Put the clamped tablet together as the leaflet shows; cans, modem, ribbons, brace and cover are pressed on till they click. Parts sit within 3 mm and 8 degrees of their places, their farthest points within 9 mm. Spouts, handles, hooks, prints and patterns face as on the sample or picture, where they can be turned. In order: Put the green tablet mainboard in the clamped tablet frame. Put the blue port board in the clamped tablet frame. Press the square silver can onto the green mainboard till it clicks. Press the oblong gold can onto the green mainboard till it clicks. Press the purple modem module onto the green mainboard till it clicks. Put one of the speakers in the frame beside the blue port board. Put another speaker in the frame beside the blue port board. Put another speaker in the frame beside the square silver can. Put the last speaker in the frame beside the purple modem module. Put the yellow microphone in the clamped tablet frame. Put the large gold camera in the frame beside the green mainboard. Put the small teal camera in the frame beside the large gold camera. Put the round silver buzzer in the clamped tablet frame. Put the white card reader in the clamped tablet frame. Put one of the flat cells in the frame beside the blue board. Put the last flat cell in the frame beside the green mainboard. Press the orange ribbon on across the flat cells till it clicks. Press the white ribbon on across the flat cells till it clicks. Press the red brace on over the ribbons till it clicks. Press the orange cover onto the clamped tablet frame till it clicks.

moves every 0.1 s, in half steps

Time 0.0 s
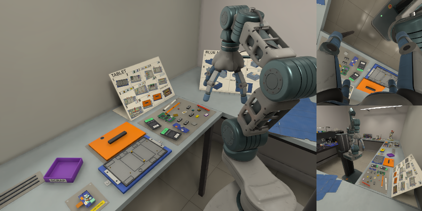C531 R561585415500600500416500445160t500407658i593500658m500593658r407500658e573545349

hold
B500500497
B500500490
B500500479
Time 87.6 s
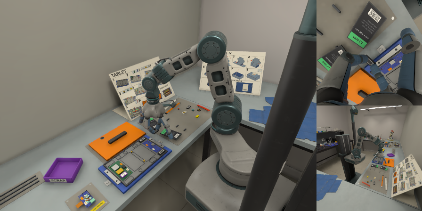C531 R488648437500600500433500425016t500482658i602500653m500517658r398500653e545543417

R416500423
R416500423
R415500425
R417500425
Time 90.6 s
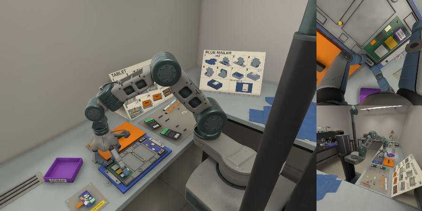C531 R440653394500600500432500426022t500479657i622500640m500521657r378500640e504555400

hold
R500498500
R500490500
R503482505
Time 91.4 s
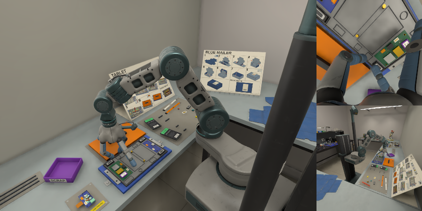C531 R448650404500600500433500426023t500479657i624500639m500521658r376500638e511551404

R572498581
R573500583500496498500
R575500584500496498500
R575500584500496500500
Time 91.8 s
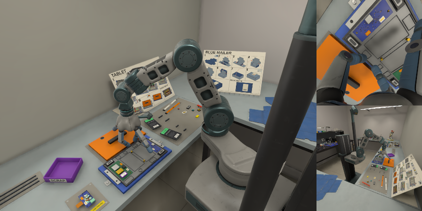C531 R464650421500600500435500424023t500479657i624500639m500521658r376500638e524548412

R575500586500496500500
R575500586
R575500584500496498500
R575500584
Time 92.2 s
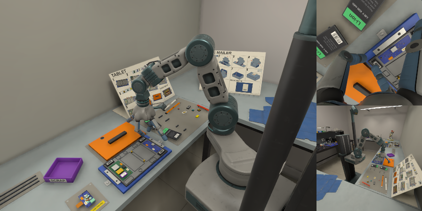C531 R480650439500600500438499422023t500479657i624500639m500521658r376500638e536545418

R575500584500496498500
R573500583502496500500
R575500584502496500500
R575500584
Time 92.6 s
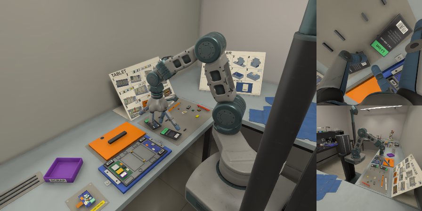C531 R496650457500600500440500420023t500479657i624500639m500521658r376500638e546545424

R575500586500498498500
R573500585500496498500
R573500583500496500500
R575500584500496500500
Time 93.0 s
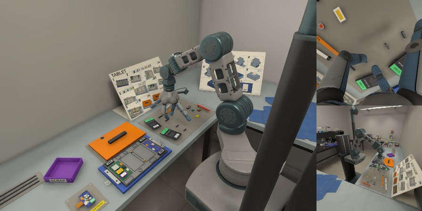C531 R510650472500600499442500419023t500479657i624500639m500521658r376500638e553546430

R575500586502496500500e537514535
R575500586
R575498584500498500500
R573500583500496500500
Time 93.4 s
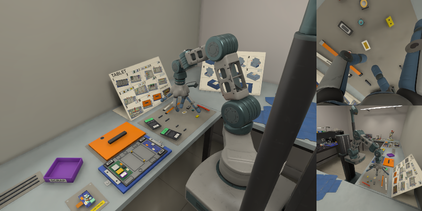C531 R528650492500600499444499417023t500479657i624500639m500521658r376500638e560549438

R568502578
R565502572502496500500
R553504560502496498500
R541508545502496498500
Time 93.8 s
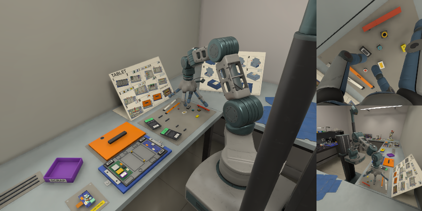C531 R540650507500600500447500415023t500479657i624500639m500521658r376500638e565553446

R524512526
R512512512
hold
R500502502
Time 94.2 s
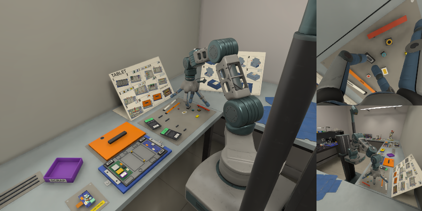C531 R543652509500600500448500415023t500479657i624500639m500521658r376500638e566555449

hold
hold
R498512500
R500522500500498500500
R500524500
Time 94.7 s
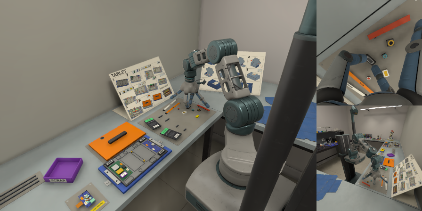C531 R543655509500600500448500414023t500479657i624500639m500521658r376500638e565556449

R500518498
hold
R500502500
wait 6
Rt500501500m500499500
Rt500505500m500495500
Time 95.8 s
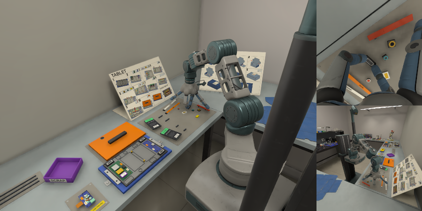C531 R543657509500600500448500414022t500479658i624500639m500521657r376500638e565557450

hold
Rt500505500m500495500
Rt500501499m500499499
Rt500504498i499500501m500494497r501500501
Rt500505497i495500504m500492496r505500504
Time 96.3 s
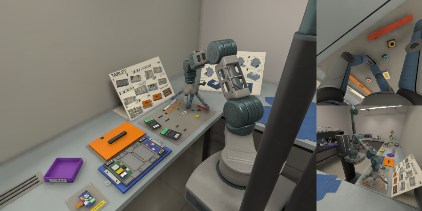C531 R543657509500600500448500414016t500483658i624500639m500518658r376500639e565557450

Ri493500506r507500506
Ri493500506r507500506
Ri493500505r507500505
Ri493500505r507500505
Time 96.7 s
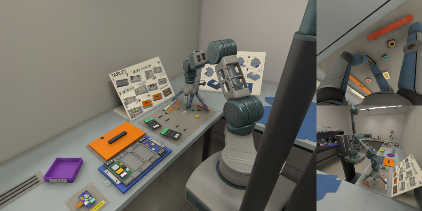C531 R543657509500600500448500414016t500483658i614500646m500518658r386500646e565557450

hold
R500496500i493500505r507500505
R500486500
R495472491
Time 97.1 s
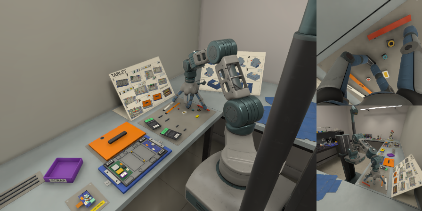C531 R543656509500600500448500414016t500483657i608500651m500518658r392500651e565556450

R487460480500502500500i499500500r501500500
R473464455
R459474432500502500500
R451484417500504500500i497500502r504500502
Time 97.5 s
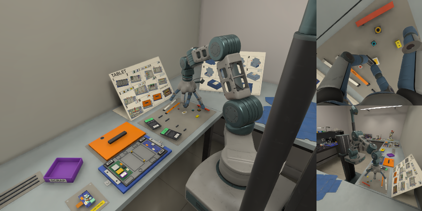C531 R536648498500600501447501415016t500483657i607500651m500518658r393500651e565551442

R448492408i495500502
R447498406498504500500
R445500404498504500500
R445500404498504500500
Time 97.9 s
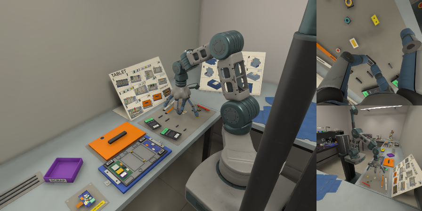C531 R525648478500600501444501417016t500483657i602500653m500518658r397500653e563545431

R445500404
R445500406498502502500e496490463
R445500406498504502500e495492467
R445500406500504500500e489492470
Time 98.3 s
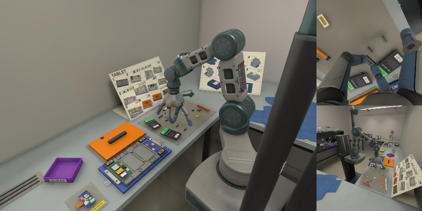C531 R515648461500600500442500418016t500483657i601500653m500518658r397500653e561543422

R445500406500504500500
R445500406498504500500
R447500406
R445500404498502500500
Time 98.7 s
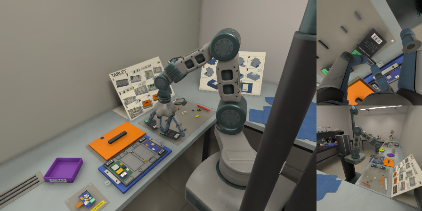C531 R503648441500600501440501420016t500483657i601500653m500518658r397500653e557541416

R445500404498504500500
R445500406
R445500406500504500500
R445500406
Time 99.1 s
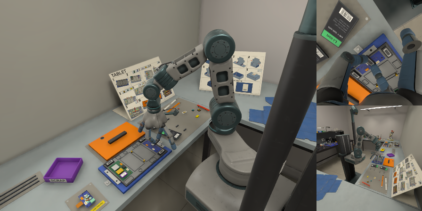C531 R490648418501600501438501422016t500483657i601500653m500518658r397500653e549541412

R447500404498504502500
R447500406498504502500
R445498406
R445500406500502500500
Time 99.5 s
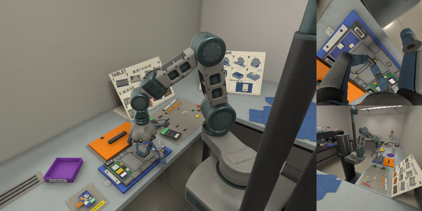C531 R480648400500600500436500423016t500483657i601500653m500518658r397500653e539542406

R445500406500504500500
R448500408
R452502413498504502500
R460508426
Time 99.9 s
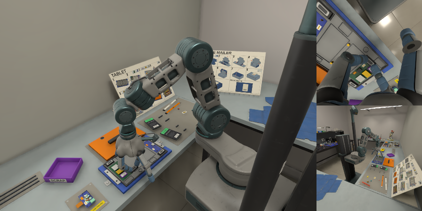C531 R468648379500600500434500425016t500483657i601500653m500518658r397500653e527543398

R467512444500504500500
R480514464
R490516484
R498512498
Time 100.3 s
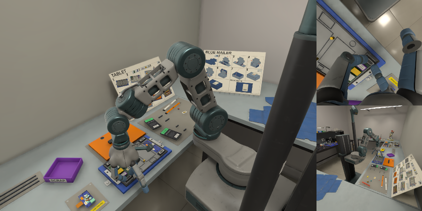C531 R464651372500600501432501426016t500483657i601500653m500518658r397500653e519545393

R500506500498500502500
hold
hold
R502500502
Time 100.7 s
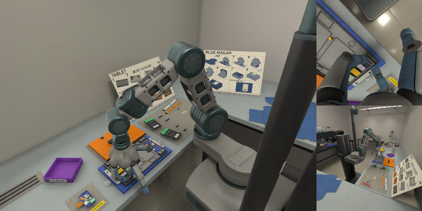C531 R464652372500600500432500426016t500483657i601500653m500518658r397500653e519545393

R502504500
R500506500500502500500
R500508500
R500506500
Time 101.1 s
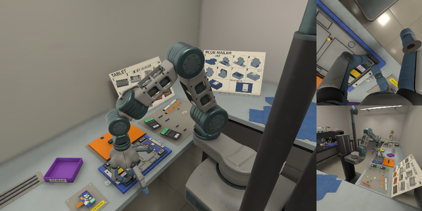C531 R464653372500600500432500427016t500483657i601500653m500518658r397500653e519546393

R500504500
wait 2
Ri503500499r499500499
Rt500502499i508500496m500496498r490500494
Rt500498499i518500489m500501499r482500488
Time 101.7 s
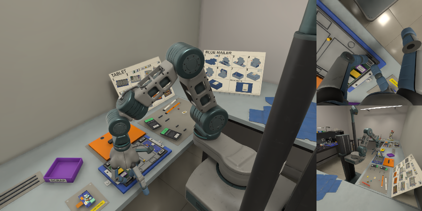C531 R464653372500600500432500427016t500483657i605500652m500518658r395500652e519546393

Rt500497500i515500490m500502500r483500488
Rt500497500i513500490m500503500r488500490
Ri508500493
Rm500503501
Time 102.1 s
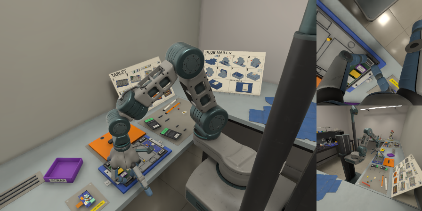C531 R464653372500600500432500427020t500480657i621500641m500519657r378500640e519546393

Rm500501500
R500498500
R500492500
R500486500
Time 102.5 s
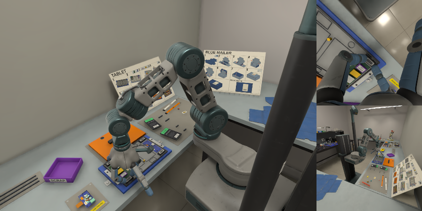C531 R464653372500600500432500427022t500479657i624500638m500521657r376500638e519546393

R500484500
R500486500
hold
hold
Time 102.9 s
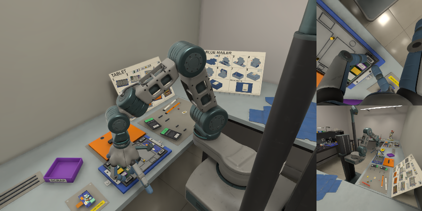C531 R464650372500600500432500427022t500479657i624500638m500521657r376500638e520545394

hold
R505498509t500504500m500496500
R511498520
R522498536t500504500m500496500
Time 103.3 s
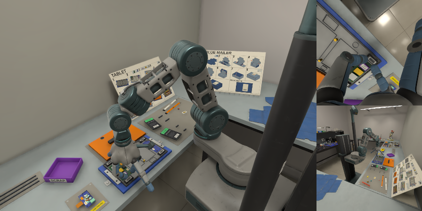C531 R465650375500600500432500427016t500483657i624500638m500518657r376500638e522545395

R530498550t500509496i498500502m500486493r501500501
R540498565t500501500i499500500m500499500r499500500
R550500579t500509495i497500503m500486492r501500502
R561500585500502500500t500496502i501500499m500505503r499500500
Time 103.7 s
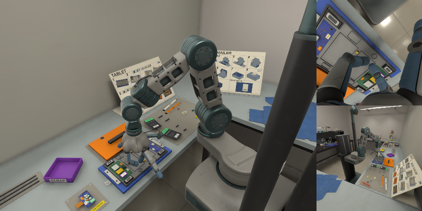C531 R474650389500600499432499427000t500490654i622500640m500508653r376500639e530543401

R567498586t500504498i498500502m500494497r503500503
R569498587t500495503i501500499m500508504r499500499
R569500587t500496502i501500499m500506503r499500499
R569500587
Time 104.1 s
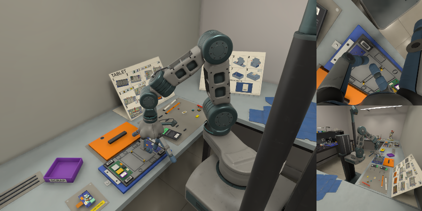C531 R489650408499600499431499427009t500485657i623500639m500514656r376500638e545541408

R569500585502502498500m500503502
R569500585
R569500587
R569500587
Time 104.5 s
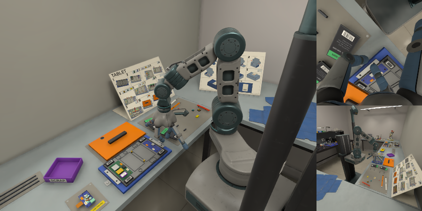C531 R504650426500600500431500428012t500484657i624500638m500516658r376500638e558540412

R569500587
R567500586
R567500586500502500500
R569500585e534506518
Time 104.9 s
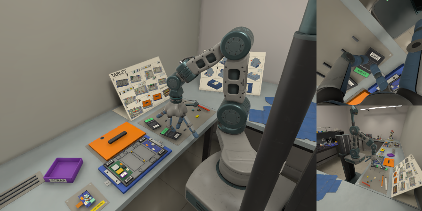C531 R518650444499600499430499428012t500484657i624500638m500516658r376500638e566540414

R569500585
R569500585
R567500586
R569500587502502498500
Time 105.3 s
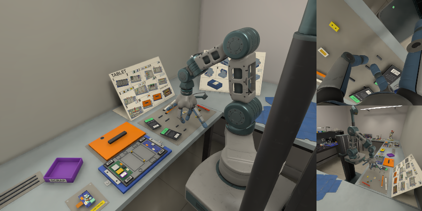C531 R533650462500600499430499428012t500484657i624500638m500516658r376500638e571541419

R569500585
R568500576
R566502568
R556504554
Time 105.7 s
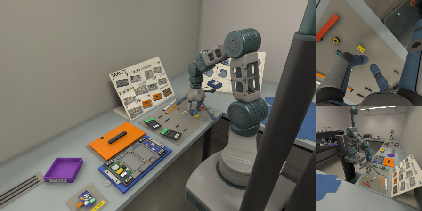C531 R546650476500600500430500429012t500484657i624500638m500516658r376500638e575543425

R542508541
R526512525500502500500
R512512512
R504508503
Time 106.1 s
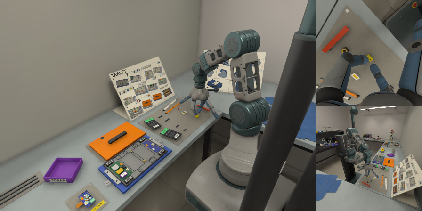C531 R552652482500600499429499429012t500484657i624500638m500516658r376500638e576545429

hold
hold
hold
R498512500
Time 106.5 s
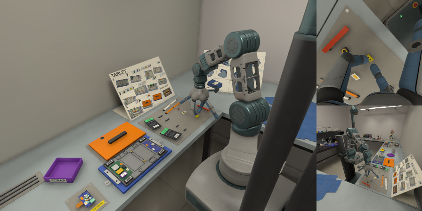C531 R552653482500600500429500429012t500484657i624500638m500516658r376500638e576545429

R498524498
R500524498
R500516500
R500508500
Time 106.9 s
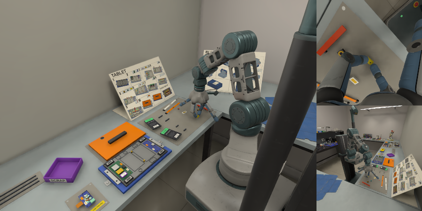C531 R552657482500600500429500429012t500484657i624500638m500516658r376500638e575546432

hold
hold
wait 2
Rt500504500m500495500
hold
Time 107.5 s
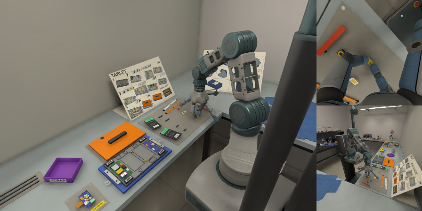C531 R552657482500600500429500429008t500486657i624500638m500514658r376500638e575546432

Rt500505500m500494500
Rt500504500m500494499
Rt500499500m500494500
Rt500502499m500496498r501500501
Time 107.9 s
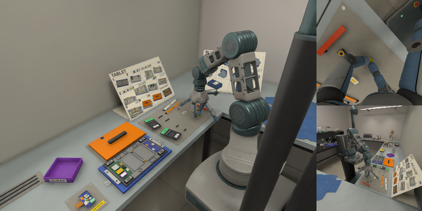C531 R552657482500600500429500429002t500487658i624500638m500509658r376500638e575546432

Rt500505497i495500504m500492495r504500504
Rt500506497i493500506r507500506
Ri493500506r507500506
Ri493500505r507500505
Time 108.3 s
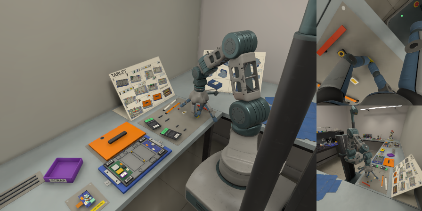C531 R552657482500600500429500429002t500488657i617500644m500510658r382500644e575546432

Ri493500505r507500505
Ri493500505r507500505
Ri493500505r507500505
R500496500i493500505r507500505
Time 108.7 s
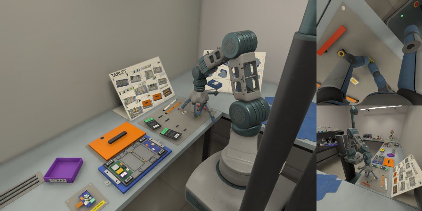C531 R552657482500600500429500429002t500488657i608500650m500510658r391500650e575546432

R500488500
R492474497
R482462489i501500499r499500499
R464462474
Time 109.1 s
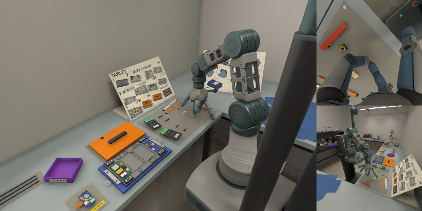C531 R549651481500600500429500430002t500488657i606500652m500510658r394500652e575544429

R442472458
R426484447500498500500i498500501r502500501
R417494441
R415498441i497500502r503500502
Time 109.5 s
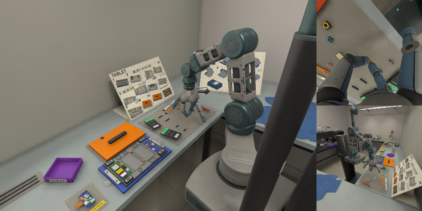C531 R534648469500600500430500429002t500488657i605500652m500510658r395500652e571542423

R413500439
R413500439
R415500439500498500500
R415500439i501500499
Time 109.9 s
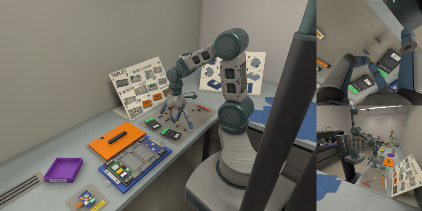C531 R515648457500600501430501428002t500488657i603500653m500510658r396500653e563541420

R415500439
R413500439
R415500439498498500500i498500501r499500499e452508498
R415500441
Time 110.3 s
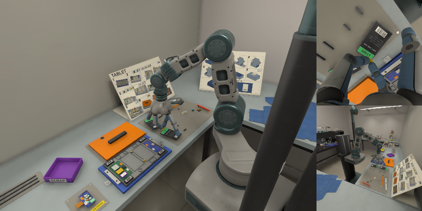C531 R497648444501600500431501428002t500488657i603500653m500510658r396500653e553542418

R417500441
R413500439500498502500r502500501
R413500439
R419500442
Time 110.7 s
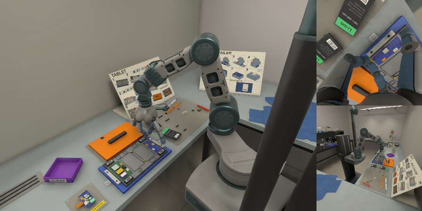C531 R479648431500600500431500427002t500488657i602500654m500510658r397500653e540544416

R422502446
R433506452
R447512463500498500500
R465516476
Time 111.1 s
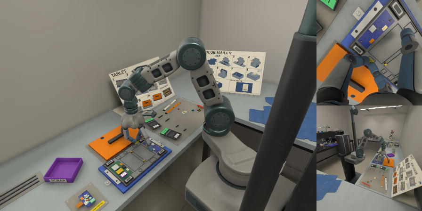C531 R466650422501600500432501427002t500488657i602500654m500510658r397500653e527547413

R484516489
R496512497
hold
hold
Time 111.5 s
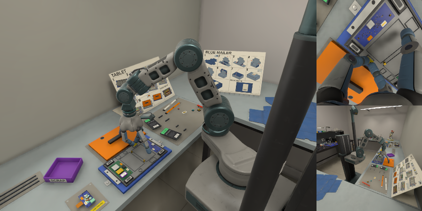C531 R465652421500600500432500427002t500488657i602500654m500510658r397500653e524548413

hold
R500504500
R500508500
R500510500
R500508500
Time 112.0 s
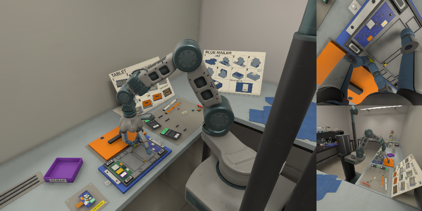C531 R465653421500600500432500427002t500488657i602500654m500510658r397500653e524548413

hold
hold
Ri502500499m500494496r498500499
Rt500501499i510500494m500499498r490500494
Rt500497500i519500487m500504500r486500491
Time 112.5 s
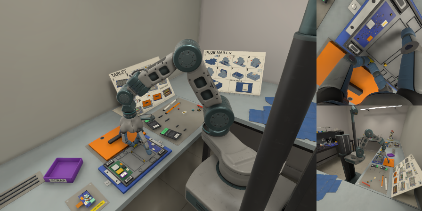C531 R465653421500600500432500427002t500488657i603500653m500510657r396500653e524548413

Rt500496500i519500486m500505500r486500490
Rt500496501i512500490m500506501r488500490
Rt500496501i506500495r491500492
Rm500502500
